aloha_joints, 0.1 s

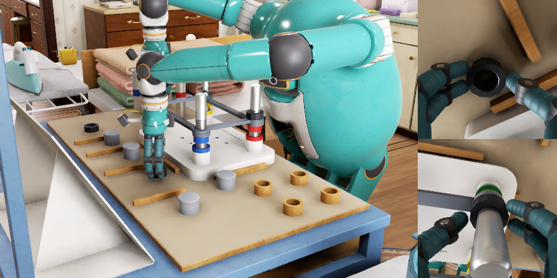R joints 120 61 -86 109 106 -83 150, 457 -115 143, 0 0 -100, 21 -98 0, 41, tips 0 -29 145, 12 28 147, -12 30 147. L joints 106 44 -84 81 -85 80 -66, 554 87 31, -1 0 -100, -57 -82 1, 37, tips 0 27 145, 12 -27 146, -12 -27 146. Torso joints 427. Base. Camera 1012 1100 516, -47 -81 -35, -86 51 0
[1.849, 0.770, -1.461, 1.413, -1.486, 1.404, -1.150, 0.29, 0.000, 0.027, 0.145, 0.012, -0.027, 0.146, -0.012, -0.027, 0.146, 2.100, 1.064, -1.500, 1.896, 1.852, -1.445, 2.616, 0.32, 0.000, -0.029, 0.145, 0.012, 0.028, 0.147, -0.012, 0.030, 0.147, 0.427, 0.000, 0.000, 0.000]

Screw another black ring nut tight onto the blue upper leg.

[1.866, 0.779, -1.452, 1.421, -1.476, 1.419, -1.116, 0.14, 0.000, 0.010, 0.140, 0.012, -0.014, 0.144, -0.012, -0.014, 0.144, 2.129, 1.071, -1.477, 1.881, 1.887, -1.484, 2.606, 0.48, 0.000, -0.038, 0.145, 0.012, 0.040, 0.146, -0.012, 0.038, 0.146, 0.427, 0.000, 0.000, 0.000]
